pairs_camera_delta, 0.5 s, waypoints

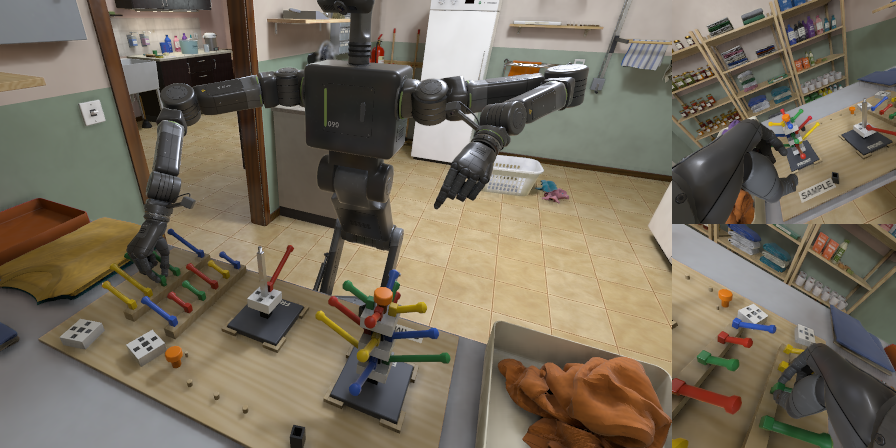R -442 129 914, 14 89 44, -46 45 -76, 0, tips 15 36 124, 16 58 125, 7 44 67, -10 41 59, -20 38 55. L 216 -48 751, -43 82 38, 38 -21 90, 18, tips 15 -24 124, 15 -69 125, 7 -43 74, -10 -40 66, -21 -39 59. Base. Camera 644, 2 -86 -50

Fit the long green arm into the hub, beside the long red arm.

R: position x=+32 y=-37 z=-34 thumb thumb_x=+5 thumb_y=+37 thumb_z=-20 index index_x=+8 index_y=-37 index_z=-22 middle middle_x=+0 middle_y=+0 middle_z=+1 ring ring_x=+0 ring_y=+0 ring_z=-1 little little_x=+1 little_y=+0 little_z=+0 | L: position x=+0 y=-1 z=+0 rotation rx=-0.1 ry=+0.0 rz=+0.1 grip=+1 thumb thumb_x=+0 thumb_y=+0 thumb_z=+0 index index_x=+0 index_y=+0 index_z=+0 middle middle_x=+0 middle_y=+0 middle_z=+0 ring ring_x=+0 ring_y=+0 ring_z=+0 little little_x=+0 little_y=+0 little_z=+0 | base forward=+0 left=+0 turn_left=+0.0
